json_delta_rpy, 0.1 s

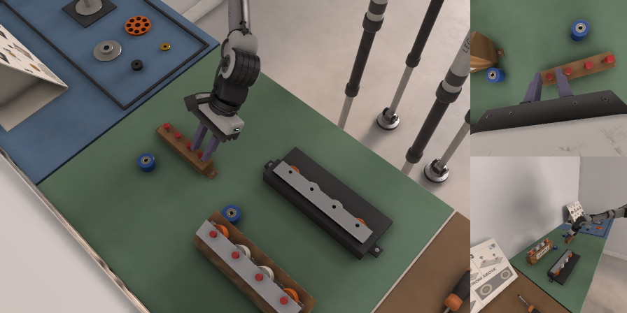R 803 39 68, 56 9 -83, 17 -99 1, 28. Base. Camera 990 577 986, -23 -45 -86, -86 51 -4

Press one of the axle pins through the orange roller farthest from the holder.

{"arm": {"position": {"x": 0.8, "y": 0.1, "z": -1.6}}}
